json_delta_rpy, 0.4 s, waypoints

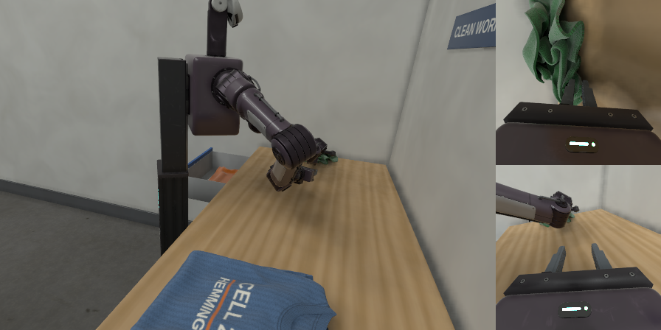R 439 -108 915, 75 63 -21, 64 -77 0, 50. L 650 249 825, 27 74 -62, -38 -51 -77, 14. Base. Camera -171 -1153 1372, 29 89 -36, 96 -29 7

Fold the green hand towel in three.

{"right": {"position": {"x": 0.0, "y": -0.1, "z": 0.0}}, "left": {"position": {"x": -0.3, "y": 0.1, "z": -0.2}, "grip": 0.10}, "base": {"forward": 0.0, "left": 0.1, "turn_left": 0.0}}
